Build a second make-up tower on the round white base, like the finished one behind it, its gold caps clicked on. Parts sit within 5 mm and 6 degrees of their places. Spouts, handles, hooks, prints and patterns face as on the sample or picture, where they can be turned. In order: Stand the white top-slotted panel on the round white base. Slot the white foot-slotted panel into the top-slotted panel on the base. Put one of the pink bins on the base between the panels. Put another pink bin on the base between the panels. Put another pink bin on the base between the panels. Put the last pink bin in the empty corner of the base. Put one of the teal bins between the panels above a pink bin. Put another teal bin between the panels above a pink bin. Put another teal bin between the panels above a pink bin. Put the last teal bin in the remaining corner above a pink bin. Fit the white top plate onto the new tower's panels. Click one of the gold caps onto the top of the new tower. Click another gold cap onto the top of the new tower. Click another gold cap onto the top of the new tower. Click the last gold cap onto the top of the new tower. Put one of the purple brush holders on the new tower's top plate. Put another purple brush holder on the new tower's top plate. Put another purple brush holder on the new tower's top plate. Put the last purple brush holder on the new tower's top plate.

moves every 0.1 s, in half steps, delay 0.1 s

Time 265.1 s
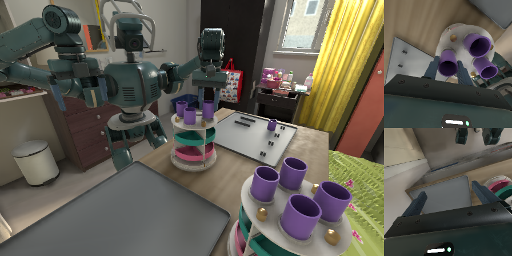C527 R420543378500600499563501577110e351517384 L517554394499600499405500532041e525512468

L500522500
L501518498
L500510500
hold
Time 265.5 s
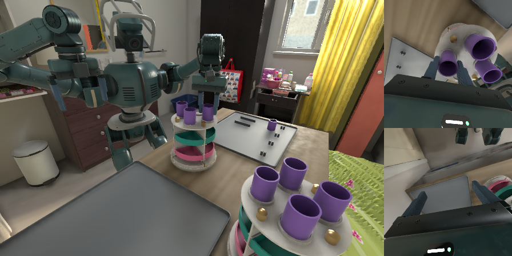C527 R420543378500600499563500577110e351517384 L517558395499600499405500532041e527513469

hold
hold
L500500500500500500511
hold
hold
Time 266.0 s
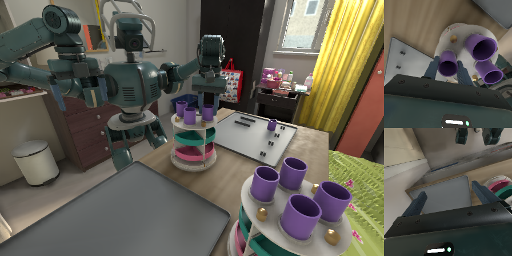C527 R420543378500600499563500577110e351517384 L517558395499600499405500532041e527513469

hold
hold
hold
L500482500
L500464500500500500506
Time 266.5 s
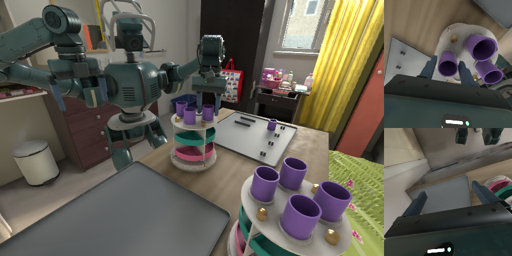C527 R420543378500600499563500577110e351517384 L517558395499600500405500532052e527513469

L500454500
L503458502
L516464512
L532474525
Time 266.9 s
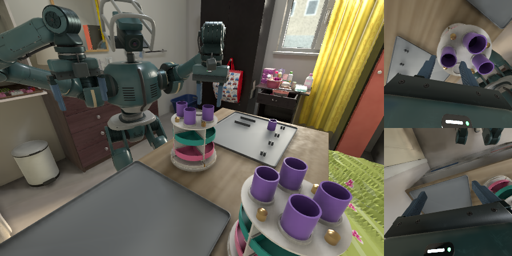C527 R420543378500600499563500577110e351517384 L517549395499600499405500532058e524510468

L556488542
L575504557
L586520563e548510566
L587532561e546514566
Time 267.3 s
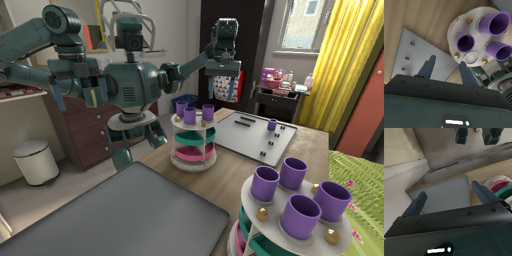C527 R420543378500600499563500577110e351517384 L530547405499600499405500532058e530510476

L583538559
L581540558
L583542559
L584544558
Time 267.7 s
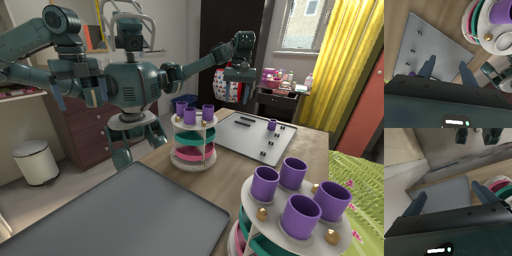C527 R420543378500600499563500577110e351517384 L548555418499600499405500532058e540514490

L584546558
L583544557
L583544557
L583546557
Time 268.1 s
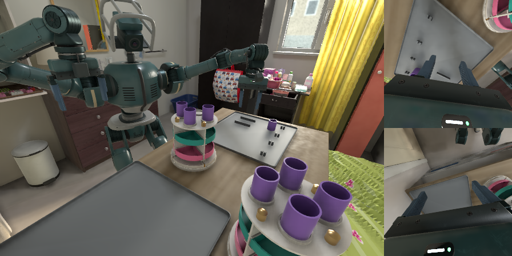C527 R420543378500600499563500577110e351517384 L566565430499600499405500532058e546521501

L583546557e512522534
L583546557e509520527
L583544557
L583544557
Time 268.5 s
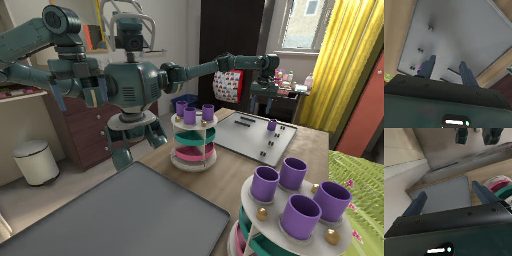C527 R420543378500600499563500577110e351517384 L584575442500600499405500532058e549527508

L583544559
L581542558
L579540554
L572536550
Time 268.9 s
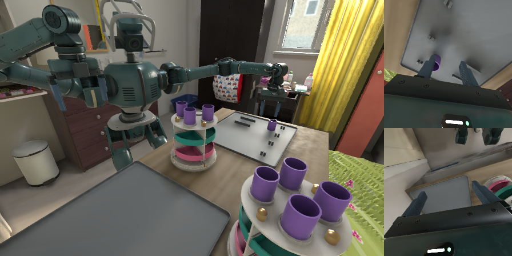C527 R420543378500600499563500577110e351517384 L602584455499600500405500532058e550533510

L555528537
L536518525
L517508511
L505502503
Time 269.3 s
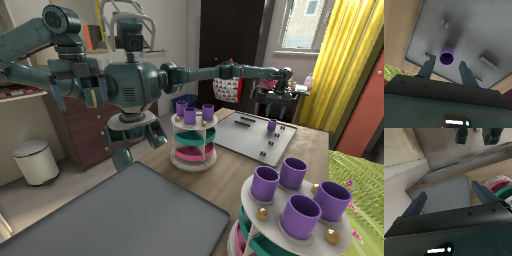C527 R420543378500600499563501577110e351517384 L612590463500600500405500532058e551537506

hold
hold
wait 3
L500514500
L500528500
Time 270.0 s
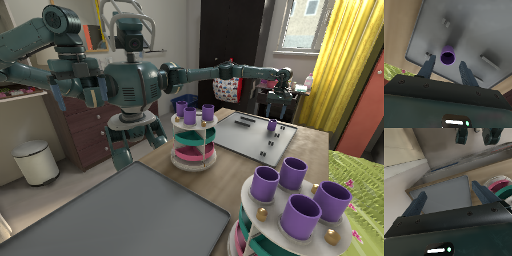C527 R420543378500600499563500577110e351517384 L612590463500600500405500532058e551537506

L502538501
L500538500
L500536500
L500530500500500500479
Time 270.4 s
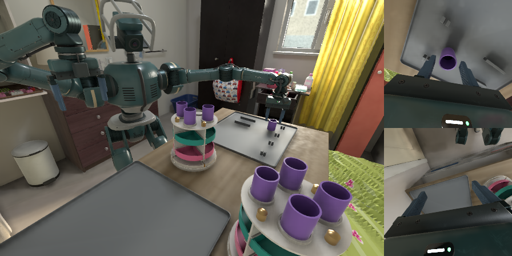C527 R420543378500600499563500577110e351517384 L612597463500600500405500532058e551540507

L500520500
L501508498
hold
L500500500
